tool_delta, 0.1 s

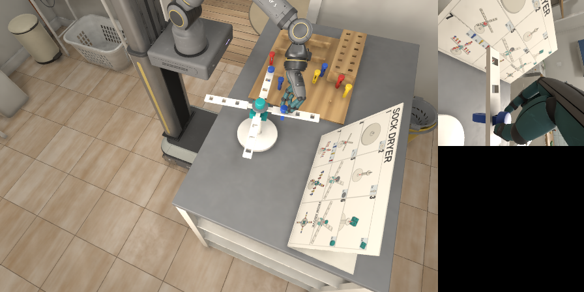R 159 677 514, -41 90 -16, 35 -1 -94, 10, tips 13 23 105, 13 53 105, 6 38 53. Base. Camera 1717, -6 87 49, 100 7 0

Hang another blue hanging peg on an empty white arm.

R503500506500500500501t500499500i500502500m500500500 B500500500
